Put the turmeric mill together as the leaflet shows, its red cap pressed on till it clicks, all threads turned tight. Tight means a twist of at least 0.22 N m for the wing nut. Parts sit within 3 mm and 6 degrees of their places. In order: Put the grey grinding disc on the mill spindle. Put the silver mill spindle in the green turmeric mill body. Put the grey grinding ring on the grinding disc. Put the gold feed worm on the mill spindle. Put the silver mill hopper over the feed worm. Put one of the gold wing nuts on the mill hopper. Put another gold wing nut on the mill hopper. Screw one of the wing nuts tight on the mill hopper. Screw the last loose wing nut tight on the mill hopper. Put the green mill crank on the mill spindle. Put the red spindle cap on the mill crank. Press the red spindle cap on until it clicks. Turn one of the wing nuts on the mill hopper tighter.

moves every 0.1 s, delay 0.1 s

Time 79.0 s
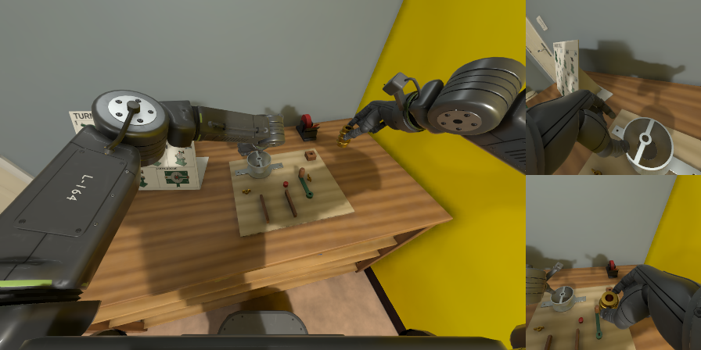C549 R549564338448584518533500594012t513523604i513556605m506538552r491536547l482535543e623554266 L491612377513592536594499466026t512488604i512434606m506464562r491466555l482468551e448544310 E500549

L505505504500496500500
hold
L498500498
hold
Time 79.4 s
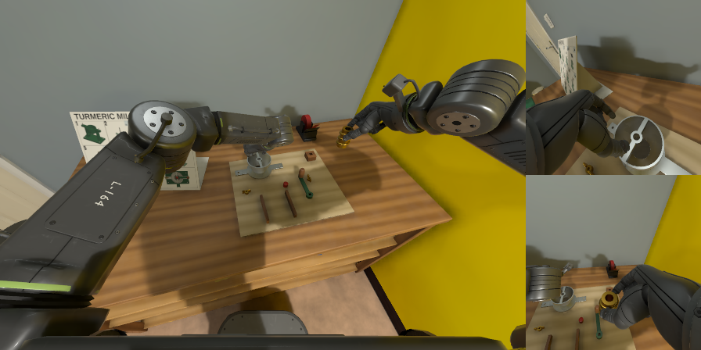C549 R549564338448584518533500594012t513523604i513556605m506538552r491536547l482535543e623554266 L494615379511593536596500471026t512488604i512434606m506464562r491466555l482468551e458548309 E500549

L500501499
L501512503e507520500
L502524507e512536498
L502531508e515542496
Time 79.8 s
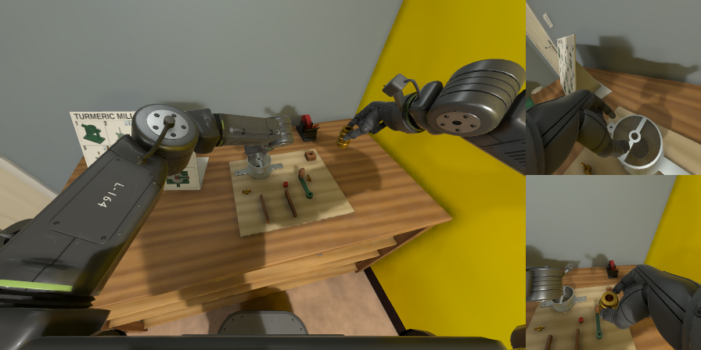C549 R549564339448584518533500594012t513523604i513556605m506538552r491536547l482535543e623553266 L494617380511593536596500471026t512488604i512434606m506464562r491466555l482468551e458549310 E500549

L501529508e517538494
L501526507e520535492
L501523506e521533490
L500516504
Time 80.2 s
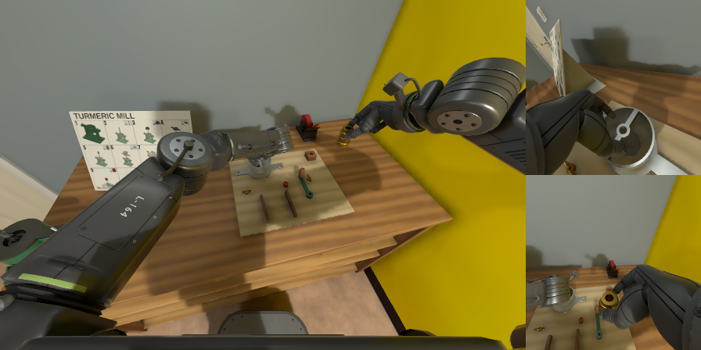C549 R549564338448584518533500594012t513523604i513556605m506538552r491536547l482535543e623554266 L495627384511593536596500471026t512488604i512434606m506464562r491466555l482468551e463562308 E500549

L498510501
hold
hold
L498499497
